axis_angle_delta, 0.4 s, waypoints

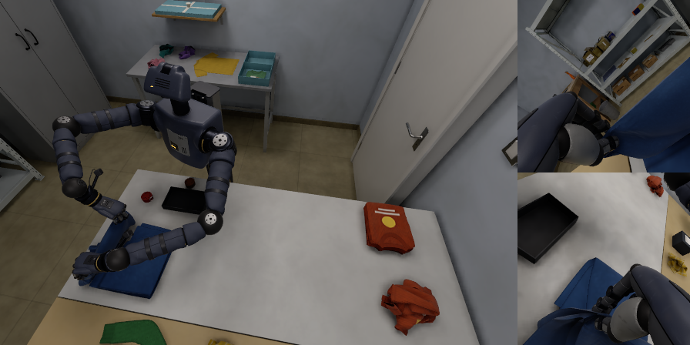R 492 -31 983, 4 -13 -99, -36 92 -14, 2, tips 9 33 125, 21 47 125, 5 53 126, -13 47 121, -28 49 110. L 701 50 984, 28 -31 -91, -33 86 -39, 0, tips 23 -39 124, 22 -58 128, 4 -51 125, -12 -48 122, -28 -49 109. Base. Camera 632 721 1908, -55 -31 -78, -51 86 2

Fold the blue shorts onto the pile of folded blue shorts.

right position: -1.4 3.6 -2.3; rotation: -0.88 -0.47 -0.01 2.4; gripper: 0.0; thumb: 1.0 3.8 -1.8; index: -0.3 -1.7 -0.9; middle: 0.0 -1.2 -0.6; ring: 0.1 -0.3 -0.2; little: 0.0 0.0 0.0
left position: -1.4 3.6 -2.3; rotation: -0.75 0.54 -0.38 2.5; gripper: 0.0; thumb: -0.3 -3.3 -1.6; index: -0.3 2.6 -1.1; middle: 0.1 1.0 -0.5; ring: 0.0 0.0 0.0; little: 0.0 0.0 0.0
base: 0.0 0.0 0.0
